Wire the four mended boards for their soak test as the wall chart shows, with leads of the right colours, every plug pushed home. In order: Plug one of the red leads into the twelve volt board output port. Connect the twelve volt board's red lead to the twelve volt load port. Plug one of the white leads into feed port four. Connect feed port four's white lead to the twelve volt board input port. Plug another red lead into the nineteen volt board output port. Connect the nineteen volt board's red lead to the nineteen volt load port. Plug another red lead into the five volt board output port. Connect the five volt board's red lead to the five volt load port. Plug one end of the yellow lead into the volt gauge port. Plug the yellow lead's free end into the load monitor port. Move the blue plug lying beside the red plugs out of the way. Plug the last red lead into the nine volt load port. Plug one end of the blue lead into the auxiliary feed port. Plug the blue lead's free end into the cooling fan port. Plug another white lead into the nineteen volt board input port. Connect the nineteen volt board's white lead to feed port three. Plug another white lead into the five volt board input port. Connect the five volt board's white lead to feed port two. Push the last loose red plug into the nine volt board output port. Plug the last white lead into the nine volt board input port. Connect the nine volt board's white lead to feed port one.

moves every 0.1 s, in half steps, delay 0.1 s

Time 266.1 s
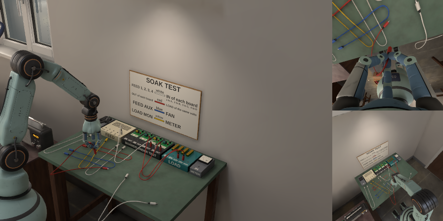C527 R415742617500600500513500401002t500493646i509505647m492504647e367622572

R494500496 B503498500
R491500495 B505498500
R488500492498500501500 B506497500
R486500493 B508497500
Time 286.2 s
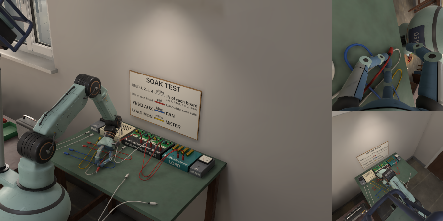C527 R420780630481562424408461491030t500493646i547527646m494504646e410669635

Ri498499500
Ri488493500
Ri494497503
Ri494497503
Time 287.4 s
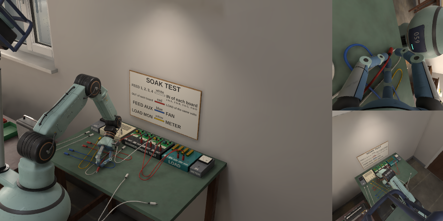C527 R420780630481562424408461491011t500493646i522513650m494504646e410669635

Ri490494498
Ri490494497
R500498500i491494497
R502496499
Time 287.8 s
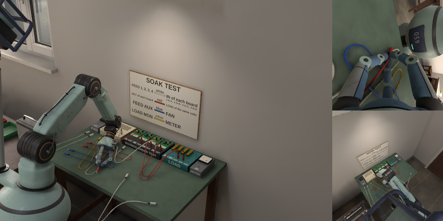C527 R420780630481562424408461491003t500493646i511506647m494504646e410669635

R500496500i490494496
R500492500499502498500i489494495
R501472502502510490500i488494494
R504446505507518480500i486494492
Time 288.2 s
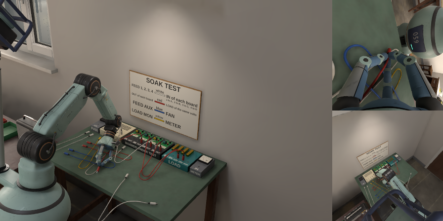C527 R421778630481562424408462492001t500492646i509505647m493503646e410668634

R506420508511526469500t500503498i485494491
R506404508513532464500t500505497
R506396508517534462500t500506497i485495491
R507392510518536462500t500508497m503500499
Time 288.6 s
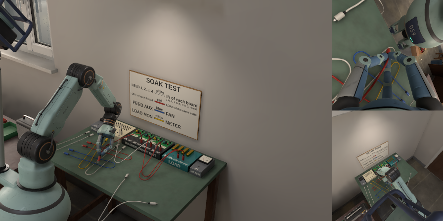C527 R422760632482573434402486510001t500492646i509504647m493503646e406652625

R504394509520538465500t500509496i484496491m504499498
R504394509521540467500i484496491m505499497
R506392508523542466500
R506394508525542467500
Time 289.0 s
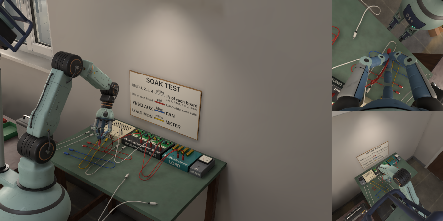C527 R423737635488587452408508538001t500494646i509506647m493505646e397633607

R506392508528542468500
R505394507529542470500
R507396506530544474500
R512396503529548477500
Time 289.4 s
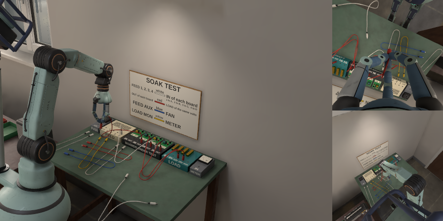C527 R425714637498597475429517568001t500494646i509506647m493505646e386622587

R530408494528554479500
R551430482523558482500
R572464469514564487500
R583498460506568493500
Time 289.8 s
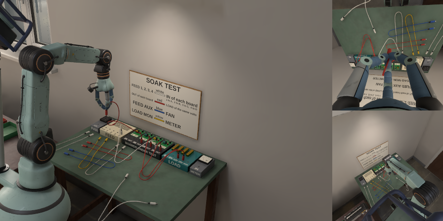C527 R433696635507600493466509594000t500495646i509506647m493505646e377618573

R584522457498568496500
R585534455497570499500
R585538455497568499500
R588542458497568499500
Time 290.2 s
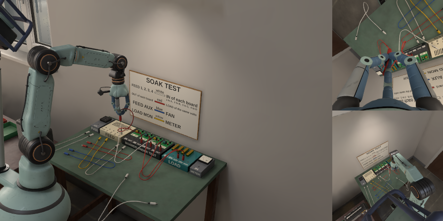C527 R452701625503599490518509598000t500495646i509506647m493505646e382619577

R591546469497564497500
R591550485498558496500
R587554506500554496500
R581556526501548497500
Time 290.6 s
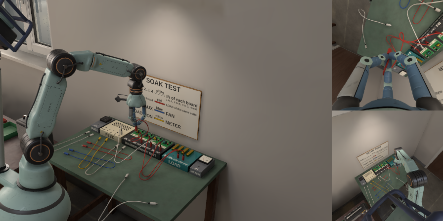C527 R471711620499599488562510578000t500495646i509506647m493505646e397624585

R573556543503542497500
R568558558504540494500
R563556565506538493500
R559556566508538492500
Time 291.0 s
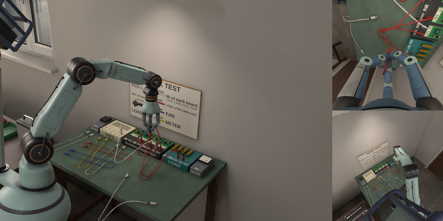C527 R487723630498600491584507554000t500495646i509505647m493505646e415635593

R562558567509540492500t500499500i495497498m501498500
R561558565509538492500t500498500i492495497
R555564563508538492500t500497499i489494495
R551572559508540494500i488494494
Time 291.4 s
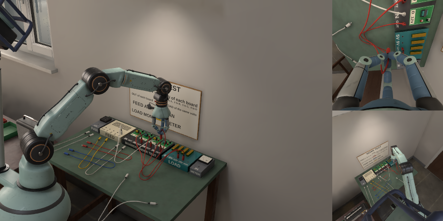C527 R501736644501600496597500526002t500492646i509504647m492504647e427649601

R539580546507538497500t500502499i486494492m504499498
R530588535504538500500i486495491m507499497
R516582522503528501500t500504500i486497492m509500496
R504566509503518501500t500506499i486498492m512499495
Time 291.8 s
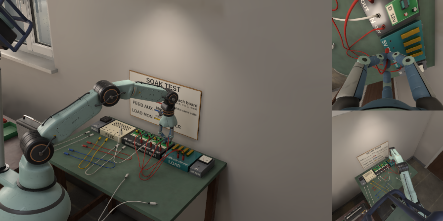C527 R509753652500600499600500496001t500491646i507503647m491503646e437666608

R499536503t500508498i486499492m515499493
R498512501500502500500t500509497
Rm516498492
R500500500t500507496i486495492m515496492
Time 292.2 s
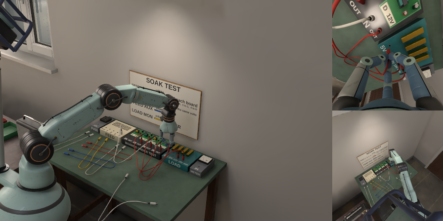C527 R510760653500600499600500491001t500495647i507506647m492506647e439671609

R501500502t500505495i486493491m515494492
R499504509t500503494i487491491m514493491
R498508516t500502495i487490492m514492492
R499508513t500502499i487491491m513492492
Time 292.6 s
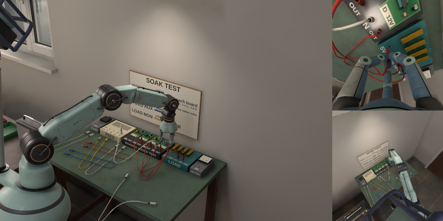C527 R509761654500600499600500491001t500493645i507504647m492505646e439672610

R500506504t500502500
Rt500502501i486494492m514495493
Rt500503501i487495492m513496494
Ri487497492m511497495
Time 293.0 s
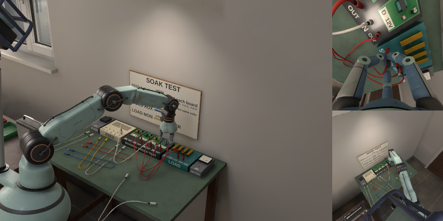C527 R509762655500600499600500491000t500492646i506502646m492504647e440674611

Rt500502500i488498493
Rm508496495
Ri489497493m507496495
Ri490497493m507495495
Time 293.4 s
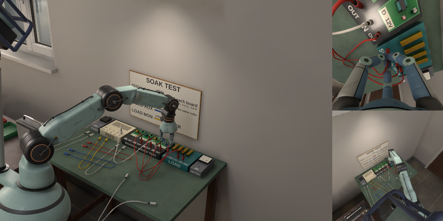C527 R509762655500600499600500491000t500493646i506504646m492505647e440674611

Rt500501499m509495494
Rm512494493
Rt500503498m513494493
Rt500504497
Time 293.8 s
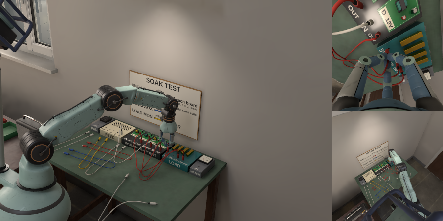C527 R509762655500600499600500491000t500492646i505503645m491504646e440674611

Rt500506497i490499495m513495494
Rt500507497m513496494
Rt500509496i490500496m514497494
Rt500507497
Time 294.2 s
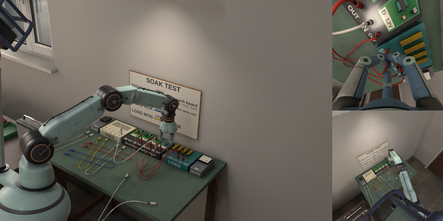C527 R509762655500600499600500491000t500493646i506503645m492505646e440674611

Rt500504498m514495493
Rt500502499i489498495m514494492
Rt500500499i488497493m514493491
R503500501i488496493
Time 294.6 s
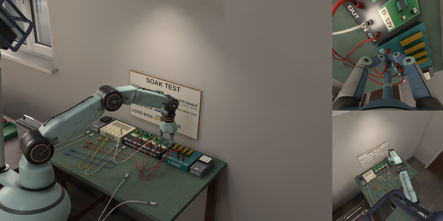C527 R509762655500600499600500491000t500494646i506504646m492505647e440674611

R505500502t500501500i487496492m514492491
hold
Ri486497492
Rt500504498i486498492
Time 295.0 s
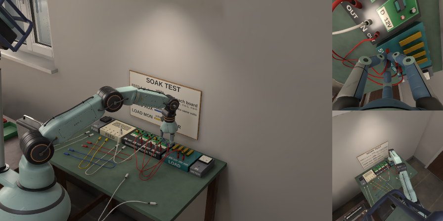C527 R510762655500600499600500491000t500492647i506502645m492504646e440675611

Rt500505497i485498492m514494491
Rt500506496i485499491
R502500499t500507496
R504502498t500509495i484499491
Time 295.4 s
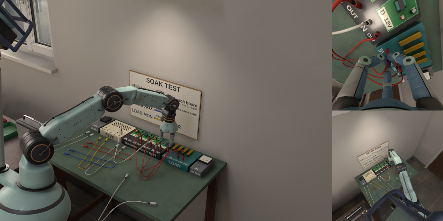C527 R510762655500600499600500491000t500492646i506503645m493504646e440675611

R504506498t500510495i484500492
R503508497
R501508497
R500508500t500500501i500499500m503497499
